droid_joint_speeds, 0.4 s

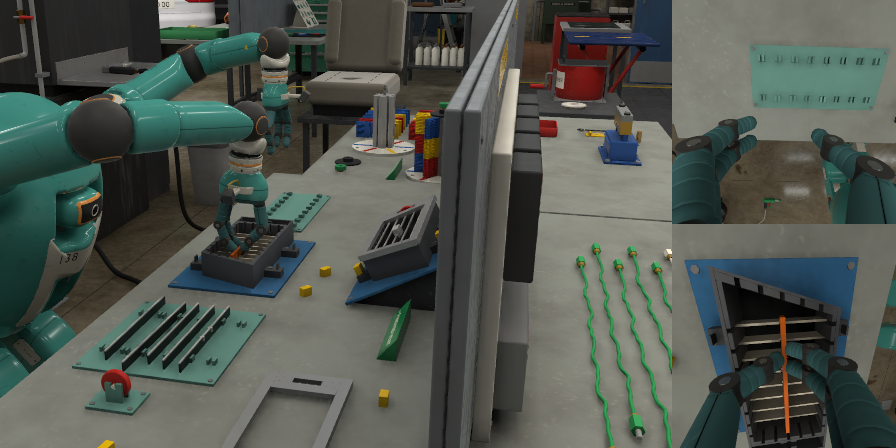R joints 132 47 -91 91 -65 83 68, 498 -35 54, -10 2 -99, -99 0 10, 0, tips 0 -8 145, 12 8 146, -12 8 146. L joints 118 105 -71 107 -70 102 -59, 435 400 143, 0 0 -100, -3 -100 0, 60, tips 0 39 145, 12 -38 147, -12 -38 147. Torso joints 372. Base. Camera 972 -1312 554, -21 92 -32, 97 22 0

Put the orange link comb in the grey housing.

[0.01, -0.08, -0.04, -0.06, -0.02, 0.06, 0.02, 1.00, 0.000, 0.000, 0.000, 0.000, 0.000, 0.000, 0.000, 0.000, 0.000, 0.00, 0.00, 0.00, 0.00, 0.00, 0.00, 0.00, 0.52, 0.000, 0.000, 0.000, 0.000, 0.000, 0.000, 0.000, 0.000, 0.000, 0.000, 0.000, 0.000, 0.000]
